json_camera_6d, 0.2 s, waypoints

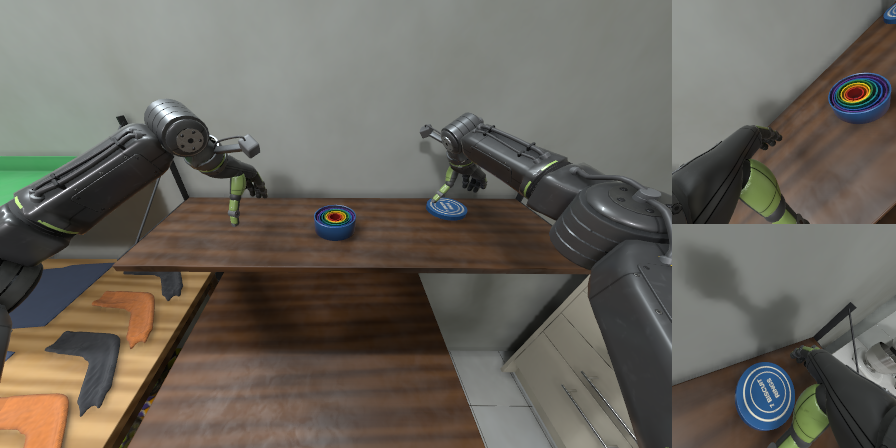R 337 -85 660, -5 76 64, 84 -31 44, 96, tips 15 -30 112, 21 124 113, 4 125 113, -13 125 110, -29 121 88. L -203 -40 531, 0 82 57, -19 56 -81, 96, tips 15 17 120, 21 -111 122, 4 -111 122, -13 -112 119, -28 -109 99. Base. Head 0 35. Camera 1443, 0 -82 -58
{"right": {"position": [0.337, -0.085, 0.660], "rotation": [-0.540, -0.564, 0.624, 0.840, -0.313, 0.444], "gripper": 0.096, "thumb": [0.015, -0.030, 0.112], "index": [0.021, 0.124, 0.113], "middle": [0.004, 0.125, 0.113], "ring": [-0.013, 0.125, 0.110], "little": [-0.029, 0.121, 0.088]}, "left": {"position": [-0.203, -0.040, 0.531], "rotation": [0.983, 0.102, -0.155, -0.185, 0.559, -0.809], "gripper": 0.096, "thumb": [0.015, 0.017, 0.120], "index": [0.021, -0.111, 0.122], "middle": [0.004, -0.111, 0.122], "ring": [-0.013, -0.112, 0.119], "little": [-0.028, -0.109, 0.099]}, "base": [0.000, 0.000, 0.000], "head": [0.001, 0.611]}

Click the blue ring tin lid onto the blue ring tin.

{"right": {"position": [0.343, -0.083, 0.673], "rotation": [-0.487, -0.584, 0.649, 0.872, -0.284, 0.399], "gripper": 0.096, "thumb": [0.015, -0.030, 0.112], "index": [0.021, 0.124, 0.112], "middle": [0.004, 0.124, 0.113], "ring": [-0.012, 0.125, 0.109], "little": [-0.029, 0.121, 0.088]}, "left": {"position": [-0.220, -0.036, 0.529], "rotation": [0.984, 0.098, -0.150, -0.179, 0.558, -0.810], "gripper": 0.096, "thumb": [0.015, 0.017, 0.120], "index": [0.021, -0.111, 0.122], "middle": [0.004, -0.112, 0.122], "ring": [-0.013, -0.111, 0.119], "little": [-0.028, -0.109, 0.099]}, "base": [0.000, 0.000, 0.000], "head": [0.001, 0.613]}
